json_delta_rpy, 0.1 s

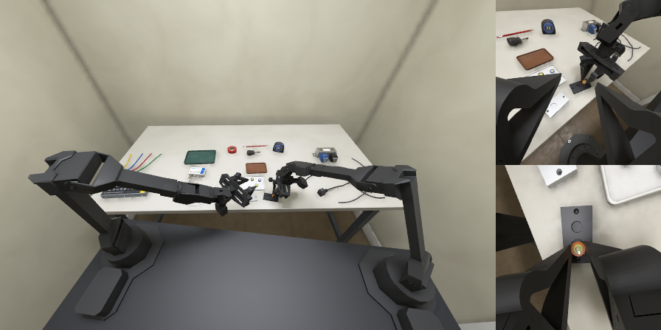R 385 -70 829, -3 25 -97, 100 10 -1, 17. L 309 48 984, 68 -57 -47, -66 -75 -5, 45. Camera -125 9 1511, 72 8 -69, 11 -99 0

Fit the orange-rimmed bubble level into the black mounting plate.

{"right": {"position": {"x": 0.5, "y": 1.4, "z": -1.0}, "rotation": {"roll": 0.3, "pitch": -0.4, "yaw": -0.4}, "grip": 0.18}}
